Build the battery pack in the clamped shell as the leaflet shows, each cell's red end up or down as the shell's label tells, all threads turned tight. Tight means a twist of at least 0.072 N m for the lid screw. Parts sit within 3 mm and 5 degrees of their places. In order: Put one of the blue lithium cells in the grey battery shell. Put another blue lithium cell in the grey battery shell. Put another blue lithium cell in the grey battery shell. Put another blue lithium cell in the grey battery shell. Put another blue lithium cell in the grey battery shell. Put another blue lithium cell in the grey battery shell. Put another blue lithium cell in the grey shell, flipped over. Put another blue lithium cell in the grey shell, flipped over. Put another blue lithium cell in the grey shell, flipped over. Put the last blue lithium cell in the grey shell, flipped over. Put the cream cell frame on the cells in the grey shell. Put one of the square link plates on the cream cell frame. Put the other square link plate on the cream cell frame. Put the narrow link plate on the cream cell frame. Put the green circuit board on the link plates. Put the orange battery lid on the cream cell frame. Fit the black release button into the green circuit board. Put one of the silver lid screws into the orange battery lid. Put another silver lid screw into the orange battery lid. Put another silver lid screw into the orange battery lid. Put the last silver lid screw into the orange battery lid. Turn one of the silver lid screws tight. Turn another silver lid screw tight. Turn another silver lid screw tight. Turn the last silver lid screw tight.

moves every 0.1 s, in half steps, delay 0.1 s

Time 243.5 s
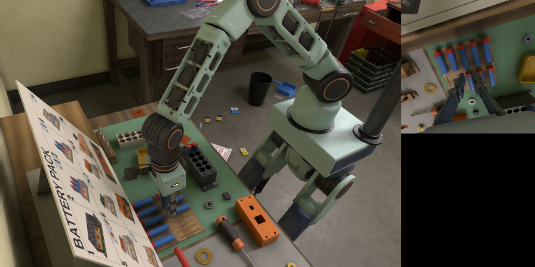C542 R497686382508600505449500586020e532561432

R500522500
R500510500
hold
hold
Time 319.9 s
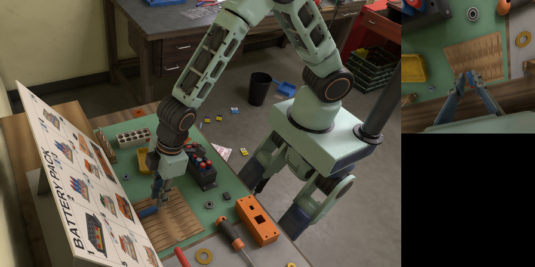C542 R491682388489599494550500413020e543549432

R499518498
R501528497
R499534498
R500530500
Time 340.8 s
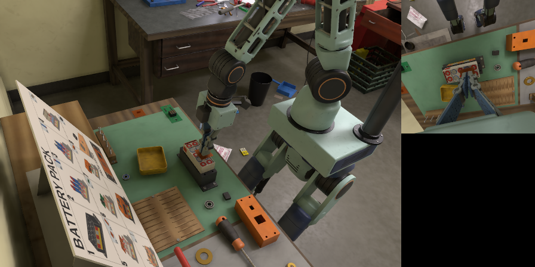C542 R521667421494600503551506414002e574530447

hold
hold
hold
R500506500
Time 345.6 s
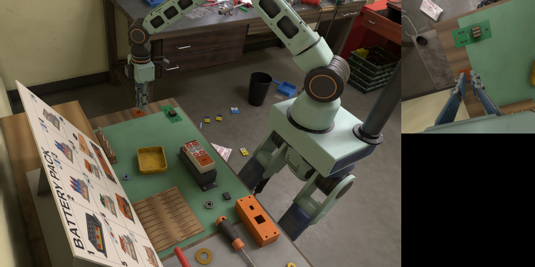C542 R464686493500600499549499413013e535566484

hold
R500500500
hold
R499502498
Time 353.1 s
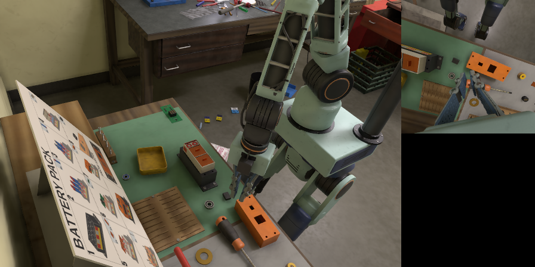C542 R547675385500600501593501463013e565535432

R561518409499464498500
R560518412500464500500
R560518412498464501500
R561518409497462499500e483536437
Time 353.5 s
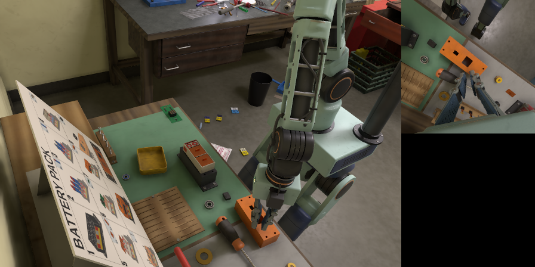C542 R560679366499600501600501490013e562541418

R559518410499462498500
R558518413499464498500
R562518411497462499500
R560518412498464501500
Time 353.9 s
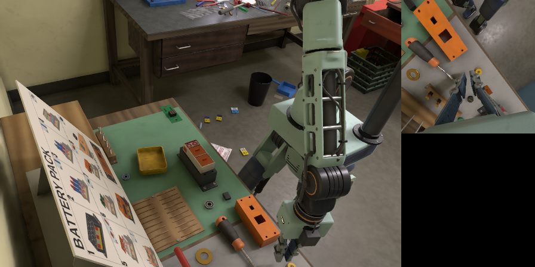C542 R571682349500600501599500515013e560548407

R550516423498468501500
R543514434497472499500
R530510455497480499500
R518506472498488501500
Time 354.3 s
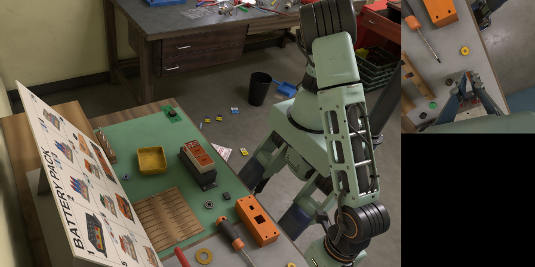C542 R584686331500600501592500540013e563558392

R509502487
hold
R499500498499500498500
hold
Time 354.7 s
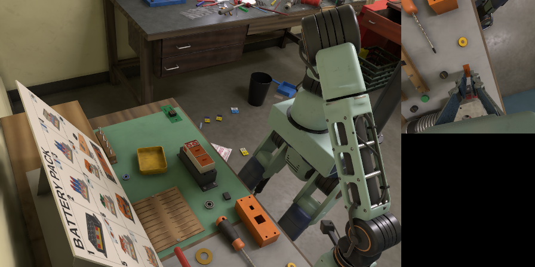C542 R586686329499600500590501544013e563559391

R500500500
R501500502
R498508504
R494520509500498500500
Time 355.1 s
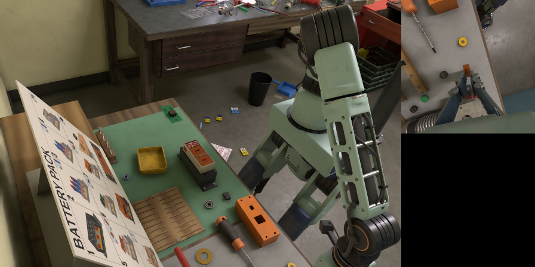C542 R586686329500600500590500544013e563560391

R495526508
R498524504
R498516501
R500506500
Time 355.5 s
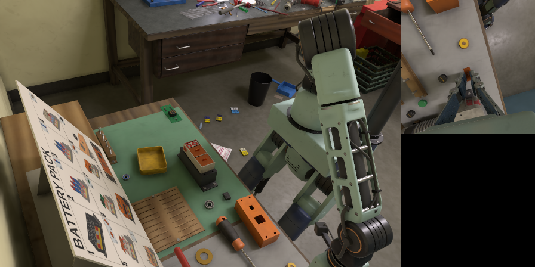C542 R585691330500600500590500545013e562562389

hold
R500500500500500500487
hold
hold
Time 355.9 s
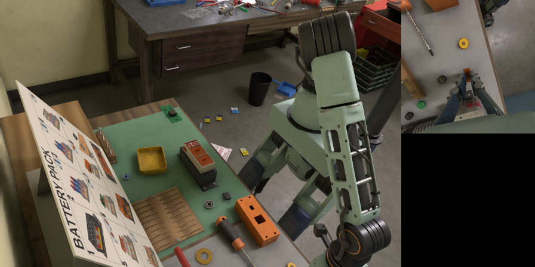C542 R585692330500600500590500545007e562562389

hold
hold
hold
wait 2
R500486500
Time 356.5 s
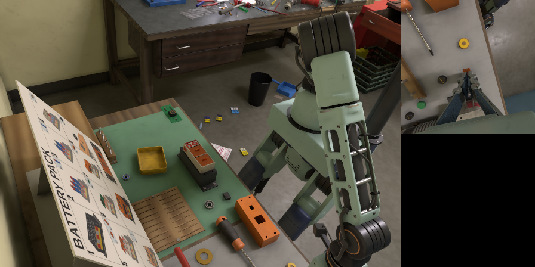C542 R585692330500600500590500545002e562562389

R496474505500502500500e495484518
R485464524498510501500e493470533
R469464548499518503500
R454468570501528502500
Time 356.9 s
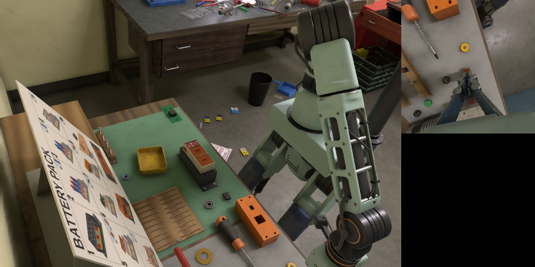C542 R582686333499600499592501540002e561558393

R446478579501532502500
R442480587501534502500
R440480588502536503500
R442480587502536503500
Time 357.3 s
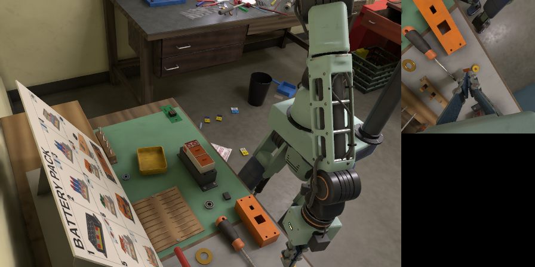C542 R569680353497600500599503514002e562544410

R442480587501536502500
R442480587501534502500
R440482588502534503500
R440482588502534503500
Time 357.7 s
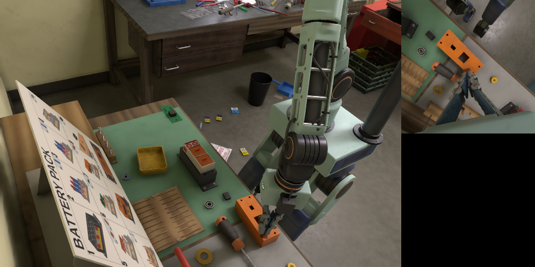C542 R556676372495600500599505487002e566537424

R442480587502534503500
R442480587502534503500
R440480588502536503500
R442480587502534503500
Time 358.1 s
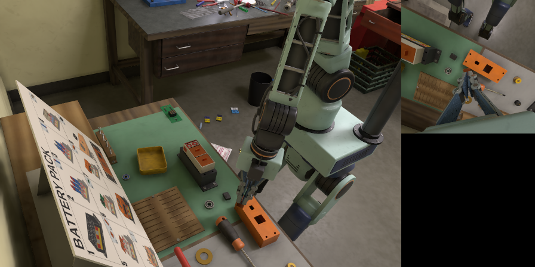C542 R543672391493600502592507461002e572532436

R443480589502534503500
R441480590500536504500
R441480590500536504500
R439480591502534503500
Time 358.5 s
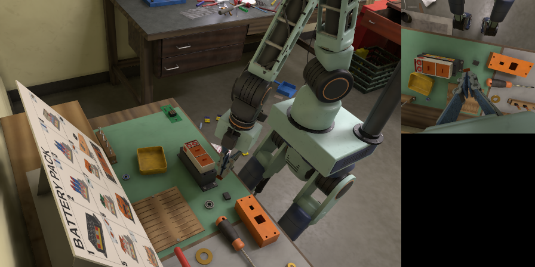C542 R531668410492600504579508439002e577529443

R440480588502534503500
R442480587502534503500
R442484587502534503500
R451500576502530503500e479506523
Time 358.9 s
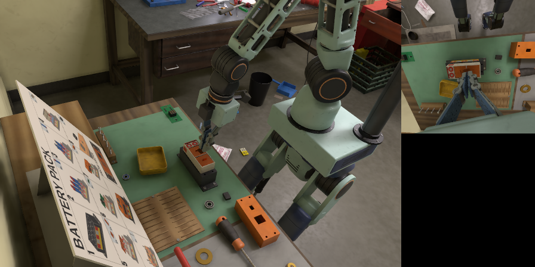C542 R518664429492599506560510421002e577529448

R461518558501522502500e468510520
R478528533501512502500
R492528510501504502500
R500518500
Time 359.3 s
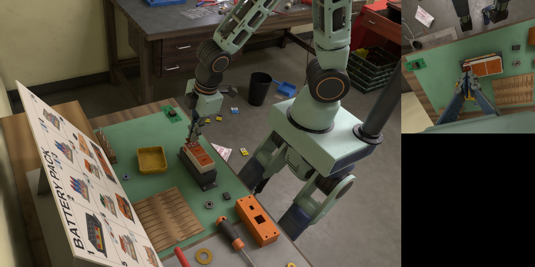C542 R512669437492599507551510415002e570531450

hold
hold
hold
R500504500
R500510500
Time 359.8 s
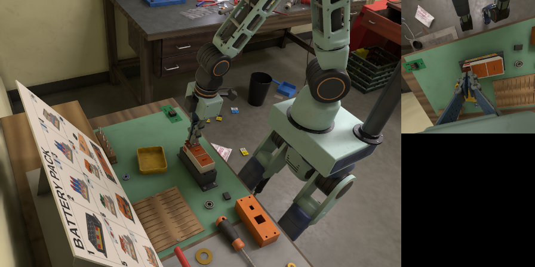C542 R512669437491599507551511415002e569531450

R500514500
R500512500501500502500
R502508499
R506502498
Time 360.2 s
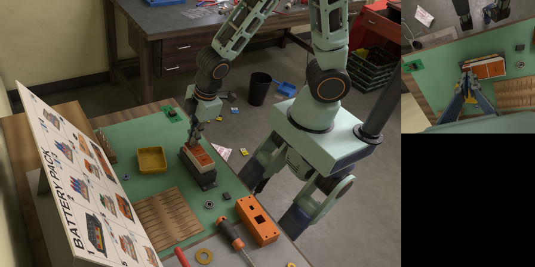C542 R512672437491599508551511415002e567532450

R506500498
R504500500499500498500
R501504502492502488500
R498506504485502481500
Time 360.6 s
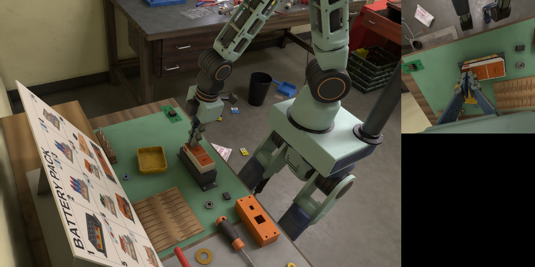C542 R513672436492599507551510415002e567532451

R498506504489500486500
R499504503
hold
hold
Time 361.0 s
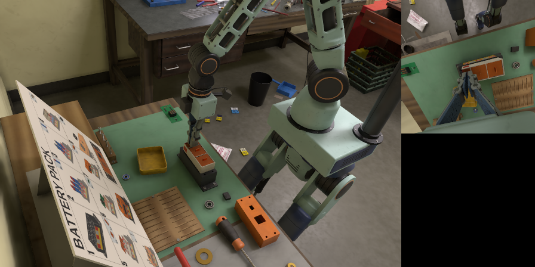C542 R513673437500600501551501414002e564534454

hold
R500502500499500498510
R500502500499500498507
hold
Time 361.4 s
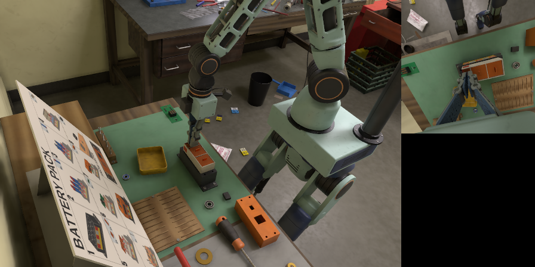C542 R513673437500600500551500414006e563534455

hold
hold
hold
R501492502
R499480506501500502521
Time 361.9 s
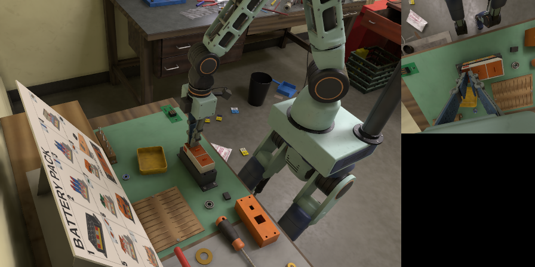C542 R513672437501600500551500414012e564534455

R491476527
R484480553
R476498577
R472514594
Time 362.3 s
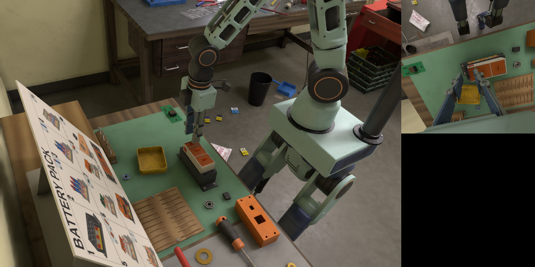C542 R511668442500600501551501414034e567533456

R471524599
R471524597
R473524595
R473524595
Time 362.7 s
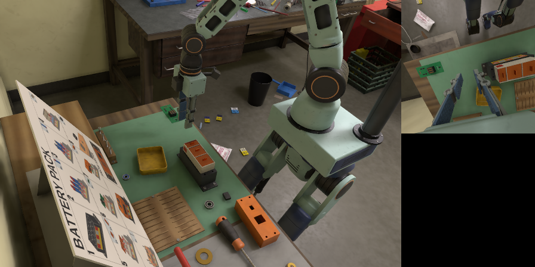C542 R504673465500600500551500414034e560537467

R473524598e476528556
R471524597
R475524587
R478524573501502502500
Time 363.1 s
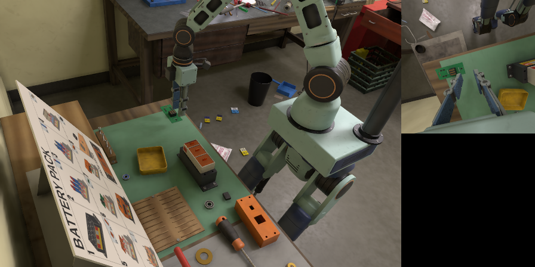C542 R498678486500600500551500414034e555544479

R486524549
R495522522501500502500
R498514504
hold
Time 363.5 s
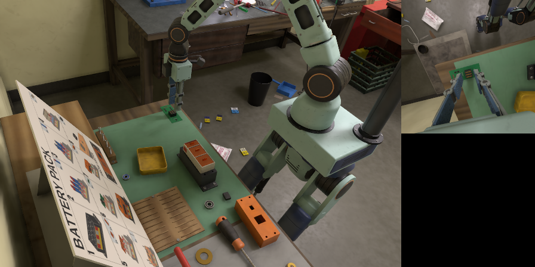C542 R495683494500600500551500414034e552548483

hold
hold
R495512496
R491524494
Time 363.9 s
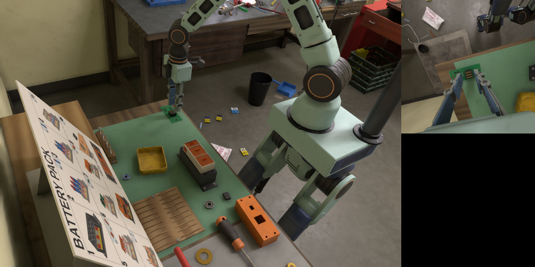C542 R495684494500600500551500414034e551548483

R494530494
R497526499
R500516500
hold
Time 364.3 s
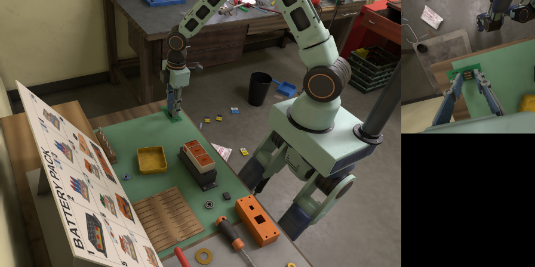C542 R494689494500600500551500414034e548551484

hold
R500500500500498500478
hold
R500500500500500500500
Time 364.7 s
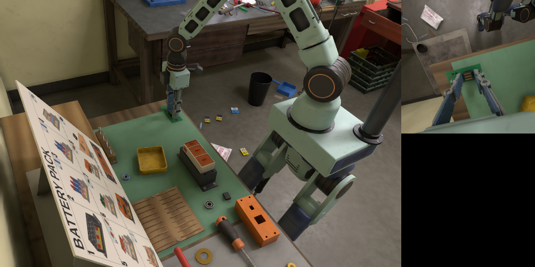C542 R494690493500600500551500414027e548551484

hold
hold
hold
R500490500
R501474497
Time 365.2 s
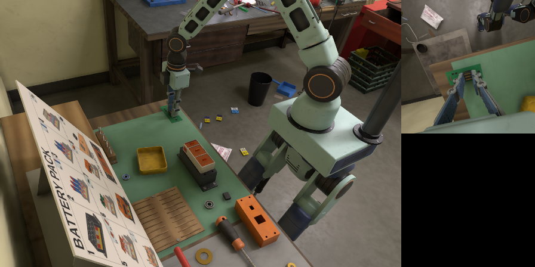C542 R494690493500600500551500414021e548551484

R504454488
R511440472
R519442445
R527456423
